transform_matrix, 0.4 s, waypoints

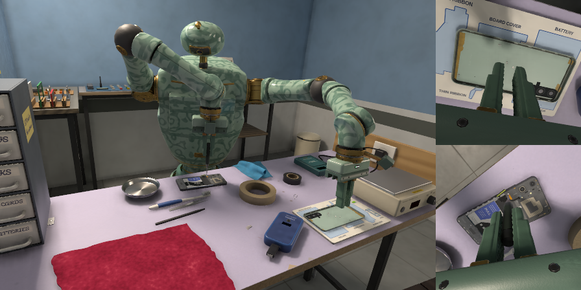R 463 15 95, 1 -2 -100, 0 100 -2, 11. L 703 367 53, 11 3 -99, 40 -92 2, 12. Base. Camera 1282 -34 419, -94 9 -34, 8 100 5
right matrix: -1.000 -0.001 0.009 0.463 -0.002 1.000 -0.015 0.015 -0.009 -0.015 -1.000 0.095; gripper: 0.011
left matrix: 0.910 0.400 0.111 0.703 0.399 -0.916 0.026 0.367 0.112 0.020 -0.993 0.053; gripper: 0.012
base: 0.000 0.000 0.000

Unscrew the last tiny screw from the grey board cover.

right matrix: -0.670 -0.742 0.003 0.463 -0.742 0.670 -0.011 0.014 0.006 -0.010 -1.000 0.094; gripper: 0.000
left matrix: 0.910 0.400 0.111 0.704 0.399 -0.916 0.027 0.368 0.113 0.020 -0.993 0.053
